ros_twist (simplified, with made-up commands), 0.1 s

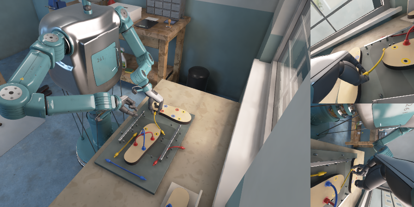R 425 -165 163, 59 35 -73, -51 86 0, 10, tips 15 30 124, 15 66 126, 6 44 74. L 458 -16 53, 7 -22 -97, -95 -31 0, 2, tips 15 -34 125, 16 -58 126, 6 -44 69. Base. Camera 806 -745 817, -33 68 -65, 89 46 3

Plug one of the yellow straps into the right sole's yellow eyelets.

right_twist: {linear: {x: 0.000, y: 0.000, z: 0.000}, angular: {x: 0.00, y: 0.00, z: 0.00}}
right_gripper: {position: 0.010}
right_thumb: {thumb_x: 0.000, thumb_y: 0.000, thumb_z: 0.000}
right_index: {index_x: 0.000, index_y: 0.000, index_z: 0.000}
right_middle: {middle_x: 0.000, middle_y: 0.000, middle_z: 0.000}
left_twist: {linear: {x: 0.038, y: -0.020, z: 0.092}, angular: {x: 0.00, y: 0.00, z: 0.00}}
left_gripper: {position: 0.000}
left_thumb: {thumb_x: 0.000, thumb_y: 0.000, thumb_z: 0.000}
left_index: {index_x: 0.000, index_y: 0.000, index_z: 0.000}
left_middle: {middle_x: 0.000, middle_y: 0.000, middle_z: 0.000}
cmd_vel: {linear: {x: 0.000, y: 0.000}, angular: {z: 0.00}}
